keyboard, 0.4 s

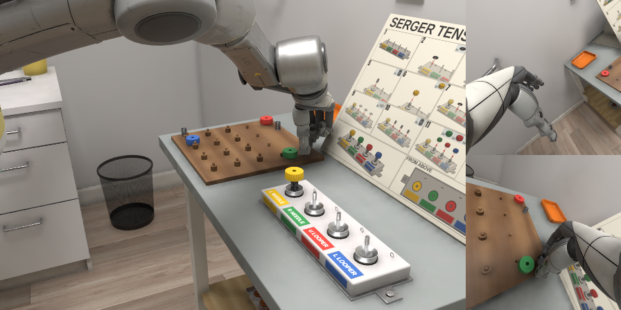R 138 383 865, 0 100 0, 42 0 91, 1, tips 18 37 122, 19 62 124, 7 47 79, -11 43 70. L -97 135 1252, 0 100 0, -97 0 -24, 104, tips 9 10 133, 25 -112 135, 6 -113 135, -11 -113 131. Base. Camera 1222, -2 41 91, 100 4 0

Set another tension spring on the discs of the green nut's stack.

R> r7 x1 middle 0 0 -4 ring 0 0 -2
